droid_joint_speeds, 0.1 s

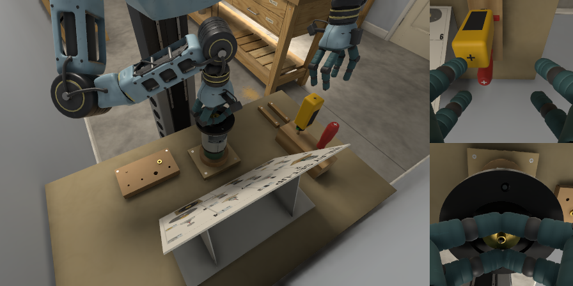R joints 21 34 -43 128 43 -114 158, 339 -132 1011, 0 0 -100, -14 -99 0, 0, tips 19 -5 107, 19 5 107, -19 6 107, -19 -4 107. L joints 79 50 -85 115 68 -80 -35, 487 150 1095, 30 -6 -95, 20 98 0, 61, tips 18 38 131, 19 -39 131, -19 -38 131, -19 39 131. Torso joints 853. Base. Camera 631 -408 1442, -43 42 -80, 67 74 2

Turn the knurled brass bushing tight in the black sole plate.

[0.55, 0.41, -0.54, 0.00, 0.52, 0.37, -1.30, 1.00, 0.000, 0.000, 0.000, 0.000, 0.000, 0.000, 0.000, 0.000, 0.000, 0.000, 0.000, 0.000, 0.00, 0.00, 0.00, 0.00, 0.00, 0.00, 0.00, 0.46, 0.000, 0.000, 0.000, 0.000, 0.000, 0.000, 0.000, 0.000, 0.000, 0.000, 0.000, 0.000, -0.002, 0.000, 0.000, 0.00]
